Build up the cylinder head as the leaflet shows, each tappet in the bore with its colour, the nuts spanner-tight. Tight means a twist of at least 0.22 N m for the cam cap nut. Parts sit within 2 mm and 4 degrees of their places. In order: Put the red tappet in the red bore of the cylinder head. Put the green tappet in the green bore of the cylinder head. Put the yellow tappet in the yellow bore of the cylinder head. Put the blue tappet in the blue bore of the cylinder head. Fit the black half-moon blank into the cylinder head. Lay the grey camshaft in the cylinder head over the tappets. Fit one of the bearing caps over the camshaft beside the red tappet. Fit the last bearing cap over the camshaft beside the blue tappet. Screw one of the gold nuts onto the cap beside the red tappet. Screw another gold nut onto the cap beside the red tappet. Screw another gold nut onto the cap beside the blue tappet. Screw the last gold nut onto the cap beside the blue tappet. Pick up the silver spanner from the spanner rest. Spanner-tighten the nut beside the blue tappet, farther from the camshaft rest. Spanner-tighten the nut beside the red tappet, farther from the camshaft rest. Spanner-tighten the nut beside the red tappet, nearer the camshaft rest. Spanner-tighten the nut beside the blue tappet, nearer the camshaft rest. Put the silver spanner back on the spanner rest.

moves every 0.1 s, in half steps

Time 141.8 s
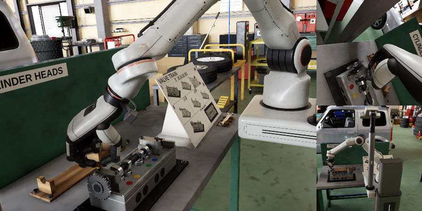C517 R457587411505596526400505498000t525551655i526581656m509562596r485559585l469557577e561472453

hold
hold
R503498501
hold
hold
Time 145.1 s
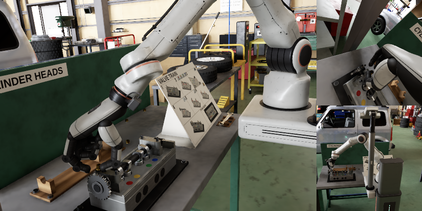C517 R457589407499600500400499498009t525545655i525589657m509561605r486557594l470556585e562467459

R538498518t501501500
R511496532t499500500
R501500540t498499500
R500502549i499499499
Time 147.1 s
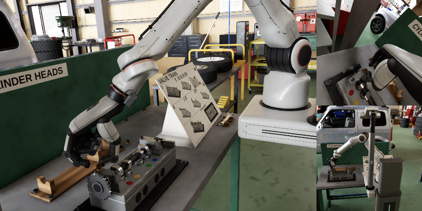C517 R453589413499600500400499498009t521545654i525588656m509561605r486557594l470556585e562466462

R504496463
R504496458t506500500
R525498468t509503500
R547500494t506505499
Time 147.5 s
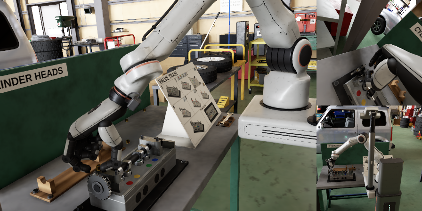C517 R455588407499600500400499498010t525544655i525588656m509561605r486557594l470556585e562467459

R538500518t501502500
R511496532t498500500
R500500542
R501500551i499499500
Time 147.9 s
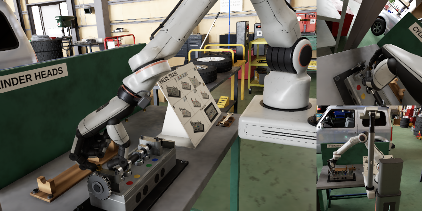C517 R459588411498600500400498497011t525545655i525592658m508561606r486557594l470556585e565464461

R482502540
R461498503i500495499
R467498480i500499500
R490500476
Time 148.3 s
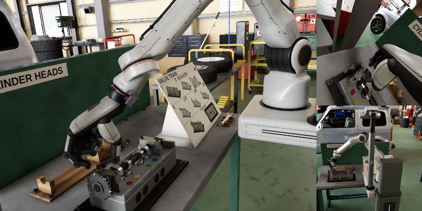C517 R454589413499600500400499498010t523544655i525588657m509561605r486557594l470556585e562466462

R501498478
R505498477t503503499
R522498484t504504499
R537498498t503505499
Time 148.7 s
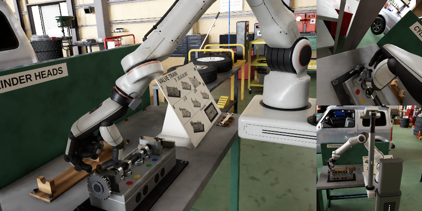C517 R456589408499600500400499498009t525545655i525589657m509561605r486557594l470556585e563467460

R530498513t500501500
R514498521
R505500526i500498499
R504502528i500496498
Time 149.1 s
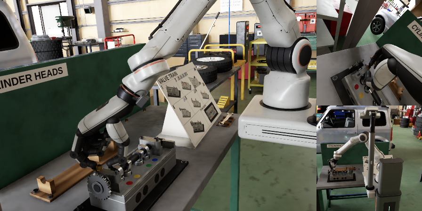C517 R459588412498600500400498498010t525546655i525591658m509561606r486557594l470556585e565464462

R500502525
R498502520i501495498
R497498510i500498499
Ri500499500
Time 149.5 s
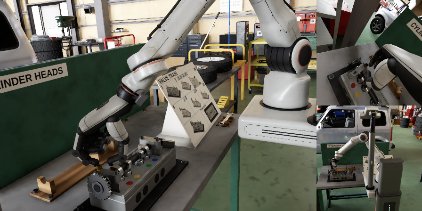C517 R458589415499600500400499498008t525546655i525587656m509561605r486557594l470556585e565464463

Ri500501500
hold
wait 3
R483498493
R468496486
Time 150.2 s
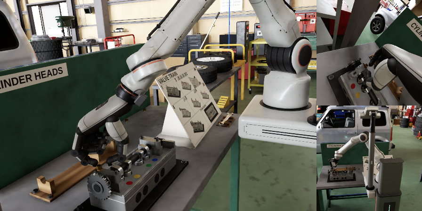C517 R458589415499600500400499498008t525546655i525588656m509561605r486557594l470556585e564465463

R474498481
R493496479
R500498477
R504498475
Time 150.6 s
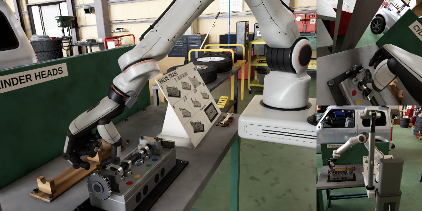C517 R454589411499600500400499498012t521542655i525588656m509561606r486557594l470556585e561467461

R523498486t504505499
R538498499t503506499
R532498512t501502499
R513498519t499499500
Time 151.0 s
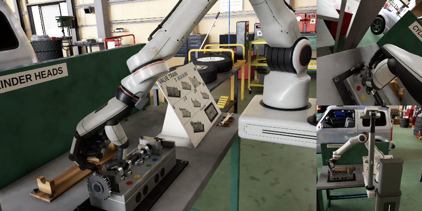C517 R459588409498600500400498498008t525547654i525590657m509561606r486557594l470556585e565465461

R504500524i500498500
R501502527i499497500
R483500517i500496499
R463500504i500496499
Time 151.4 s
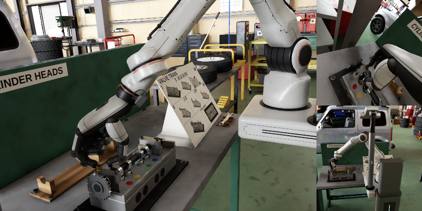C517 R458589413498600500400498498009t524545655i525589657m509561605r486557594l470556585e564465462

R471498491i500498499
R492498484i500499500
R500498477i500501500
R504498475t503504499i500501500
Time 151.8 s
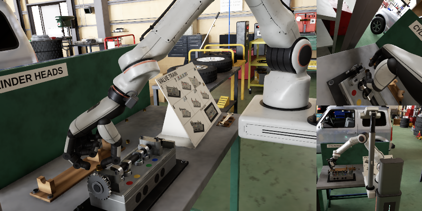C517 R454589411499600500400499498012t521542655i525588657m509561605r486557594l470556585e561467461

R522498484t504505499i499500500
R539498497t503505499i500499500
R532498512t501502500
R514498521t500499500
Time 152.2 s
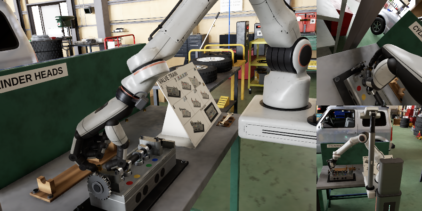C517 R459589409498600499400498498008t525547654i525590658m509561606r486557594l470556585e565465461

R504500528
R501500527t499499500
R483500517i500496498
R463500504i500496498
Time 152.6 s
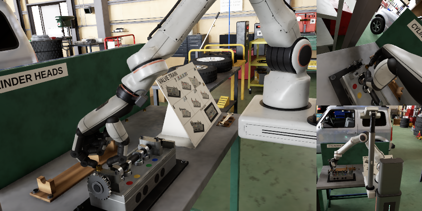C517 R458589414498600500400498498009t525545654i525589657m509561605r486557594l470556585e564465462

R471500491i500498499
R492498482i500499500
R500498477i500500501
R504498475
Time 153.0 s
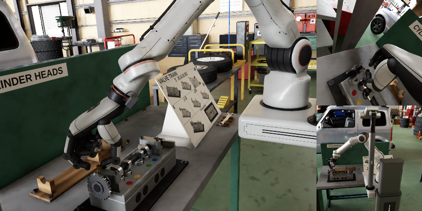C517 R454589411499600500400499498012t521542655i525588657m509561605r486557594l470556585e561467461

R522498484t504505499
R537498498t504506499
R532498512t501502500
R513496519t500499500
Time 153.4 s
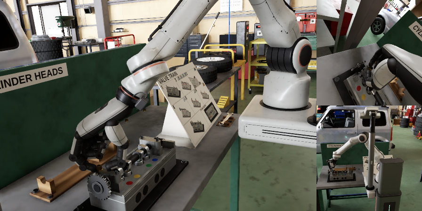C517 R459589409498600500400498498008t526547654i525590658m509561605r486557594l470556585e565465461

R505500526t499498500
R500502525i500497498
R483502519i500495497
R464498506
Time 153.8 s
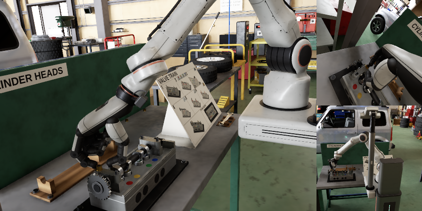C517 R457589414498600500400498498009t525545654i525589656m509561605r486557594l470556585e564465462

R471498491i500499499
R492498482i500500501
R500496477
R504498475t502504500
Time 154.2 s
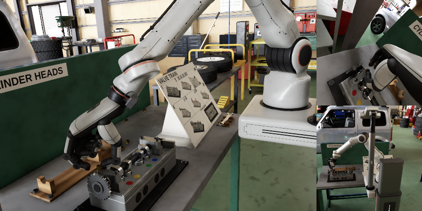C517 R454589411499600500400499498013t522541655i525588657m509561605r486557594l470556585e561467461

R522498484
R537498498t503506499
R532498512t501501500
R515498520
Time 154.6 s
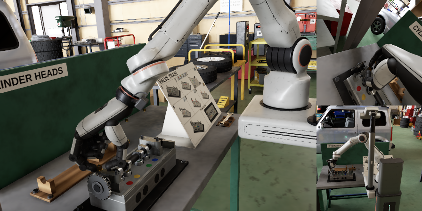C517 R459589409498600500400498498008t525547655i525590657m509561605r486557594l470556585e565465461

R505500526t499499500i500498499
R504500528
R500500525i500495498
R498500520
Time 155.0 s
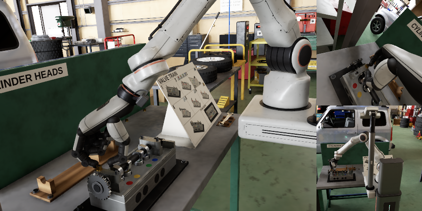C517 R459589414498600500400498498009t525546655i525590657m509561605r486557594l470556585e565464463

R497498510i500498499
Ri500499500
Ri500500501
Ri500500501
hold
Ri500500499
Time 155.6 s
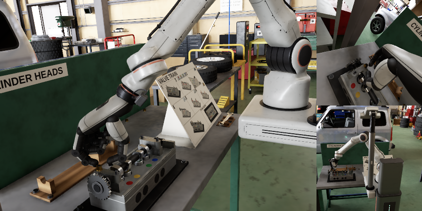C517 R458589415499600500400499498008t524546655i525589657m509561605r486557594l470556585e565464463

hold
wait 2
R501482504t500498500i500501500
R502468512498504501500
R500470536498516501500t500498500
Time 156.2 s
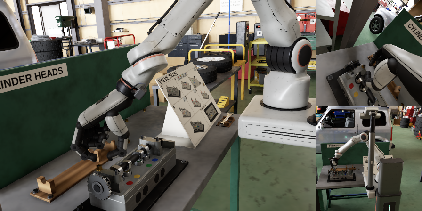C517 R458585417498600499400498501010t524544655i525590657m509561606r486557594l470556585e566462464

R500486566497528499500
R498496596495540498500
R497504620495550498500
R497508626496552499500
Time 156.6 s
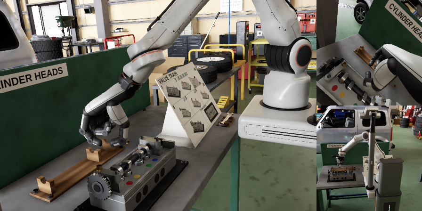C517 R458585439499600495406500533011t524544655i525590657m509561606r486557594l470556585e568460470

R498512628494552502500
R497514626494552502500
R498518628495552504500
R499518625495552504500
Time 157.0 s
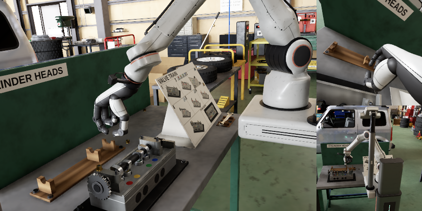C517 R457588466494599490425502566011t524544655i525590657m509561606r486557594l470556585e566459476

R501520629495552504500
R499520625496550506500
R500522627496550508500
R499522625497550510500
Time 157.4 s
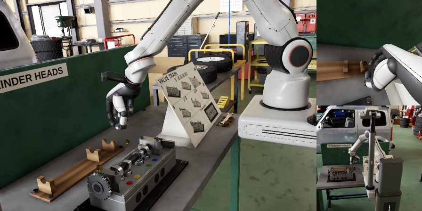C517 R456593494485598489455504589011t524544655i525590657m509561606r486557594l470556585e562461483

R499522625497548510500
R500522623499546509500
R501522625500546511500
R500524621500546513500
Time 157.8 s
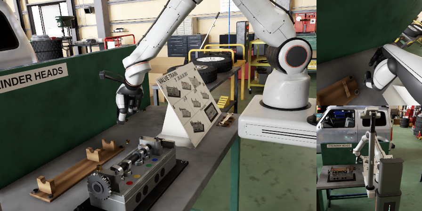C517 R455598521475596492489505599011t524544655i525590657m509561606r486557594l470556585e556465491

R500526621500546513500
R500526621502544512500
R500526623502542512500
R501528618503540514500
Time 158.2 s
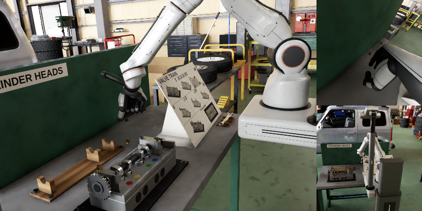C517 R454604548465594501520506598011t524544655i525590657m509561606r486557594l470556585e549472500

R500530616505538515500
R500530614507536514500
R500528602507530513500
R499524577506522511500
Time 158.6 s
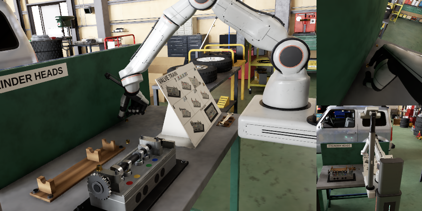C517 R453610570459590512541506591011t524544655i525590657m509561606r486557594l470556585e543481509

R500520549505514507500
R500508523
hold
R502498499
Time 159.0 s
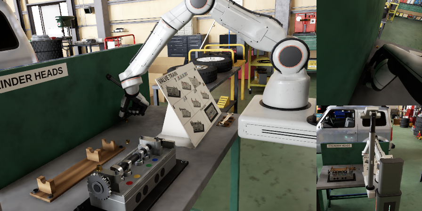C517 R453612577457589516546506588011t524544655i525590657m509562606r486557594l470556585e541485512

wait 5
R502498499
hold
hold
R502498499
hold
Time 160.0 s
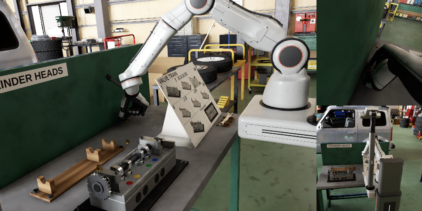C517 R453613577457589517546506588011t524544655i525590657m509562606r486557594l470556585e541485512

R503500501
R507508508
R509516514499500503500
R508518512
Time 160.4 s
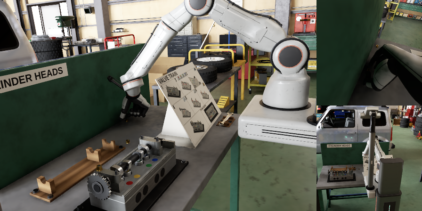C517 R454615579457589516546507588011t524544655i525590657m509562606r486557594l470556585e540486513

R504516505
R502516499
R502514499
R502508499
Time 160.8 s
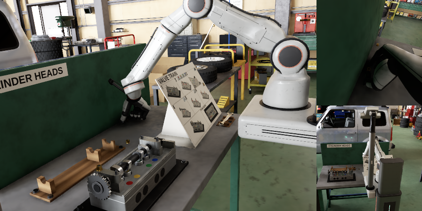C517 R454618579456589516546507588011t524544655i525589656m509561606r486557594l470556585e539488514

Ri499501501
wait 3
Rt500505500i500496501
hold
Rt500505500
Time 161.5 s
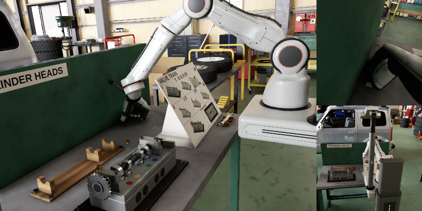C517 R454618579457589517546506588006t524547655i525587656m509561605r486557594l470556585e539488514

Rt500503500i500495500
Rt500502500
Rt500502500i500496501
Rt500503500i500496501
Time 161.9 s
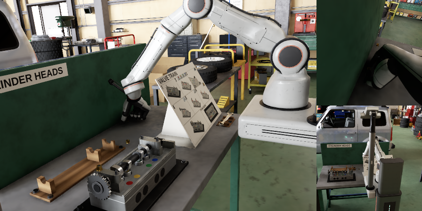C517 R454618579457589516546506588001t524550655i526583656m509561605r486557594l470556585e539488514

Rt500499500i500496501
Rt500501499i500499499m500501499
Rt500503498i500498498m500500496r500500496l500500496
Rm500500495l501500496
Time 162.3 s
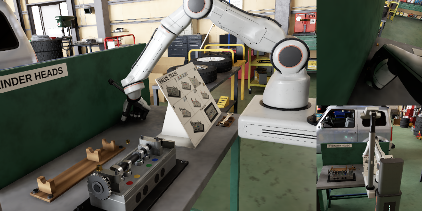C517 R454618579457589516546506588000t524550654i526581656m509562604r486557593l470556584e539488514

Rt500504499i500497500m500500495r500500496
Rt501504499m500500495r500500496l501501496
Rm500500496r500500496
Rm500500496r500501496l501501497
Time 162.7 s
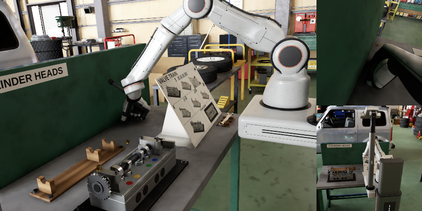C517 R454618579456589516546506588000t524551654i526581656m509562598r486557588l470556579e539488514

R502498499m500500496r500501496l500501497
R502490499
R502482489500498500500m500501497r500501497l500501497
R505474471499496498500t500502499i500498499r499502499l500501499
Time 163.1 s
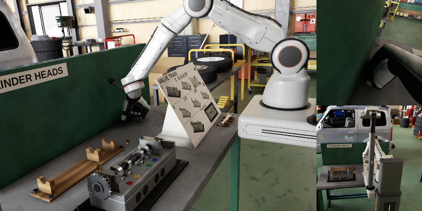C517 R454617578456589516546507589000t524551654i526581657m509562593r486558583l470558575e540487513

R506468445499494496500i500499499m500501501r499502500l500500501
R506462421498492494500m500500503r500501502
R506460401497488492500r500500502l501499502
R504458391498486494500i501497499m500500502
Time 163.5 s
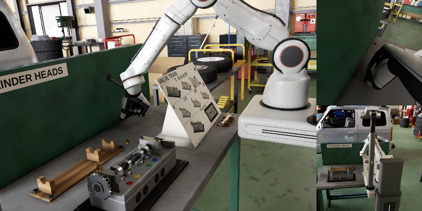C517 R455610564458590513541506591000t524551654i526582657m509563594r486559584l469558576e544479505

R505460388498486494500
R505462382496484495500t501503499i501496498m500500499
R505466386497484497500r500501499l500500499
R505466386499484498500i500496498m500500497r500501498l500501498
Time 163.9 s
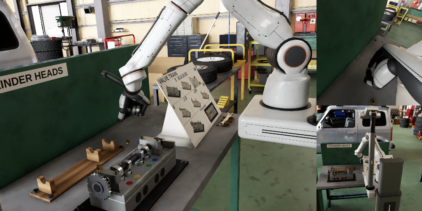C517 R456601536460591507530505595000t524551654i526581656m509563595r486559585l470557577e550471494

R503466382499482498500r500501497
R505468380497482499500m500501498
R506470384497482499500l501500499
R504470384497480499500
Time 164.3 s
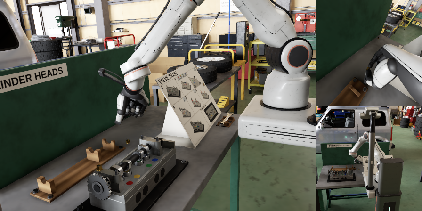C517 R456594510460592503518505598000t525551655i526581656m509563592r486560582l469558575e556466483

R506472384498480501500
R508474383498480501500
R507474381498480501500
R506474384498480501500
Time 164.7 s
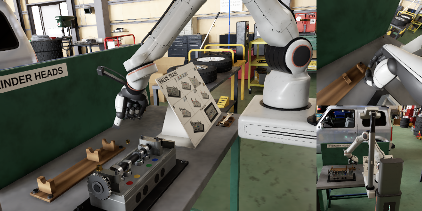C517 R457589487460592498505505600000t525551655i526581656m509563592r486560582l470558574e561463475

R507476381496480501500
R509478380497478503500
R510480382497478503500
R512480382497478503500
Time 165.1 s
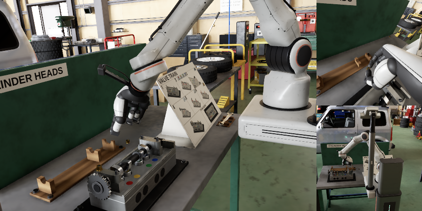C517 R459584457459591490488505599000t525551655i526581656m509563592r486560582l470558574e566462467

R514482383497478503500
R516484382497476503500
R518486381497476503500
R520488381497476503500
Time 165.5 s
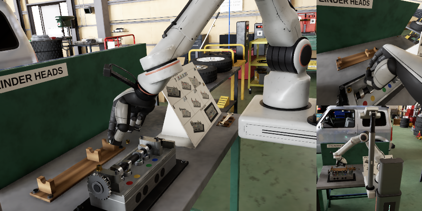C517 R462581434459590484474505596000t525551655i526581656m509563592r486560582l470558574e569462460

R524494388497476503500
R527502395497478503500
R523510416497482503500
R519522445496486501500
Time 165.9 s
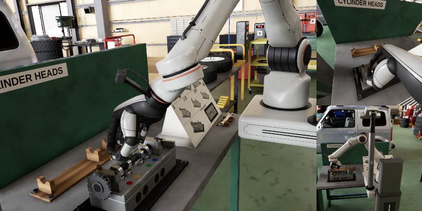C517 R468581407460589476457505590000t525551655i526581656m509563592r486560582l470558574e572465452

R510520475
R506510492
hold
Rt500502499i500498499m500499501r500500501l500500501
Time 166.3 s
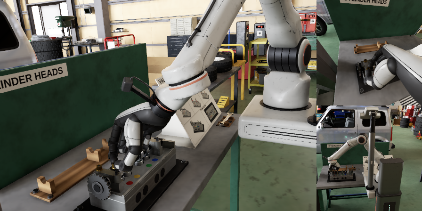C517 R469584403461588474455506589000t525551655i526581656m509563592r486560582l470558574e572466451

Rm500499503r500499502l500499502
Rr500499503l501499503
Rm500500503
hold
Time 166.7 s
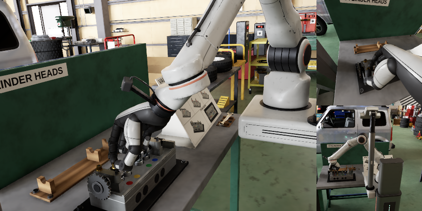C517 R469584403461588474455506589000t524551655i526581656m509562594r486559584l470557577e572466451

R501498502
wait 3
R501502504501498497500
R502506506505496496500
R501510504505496496500
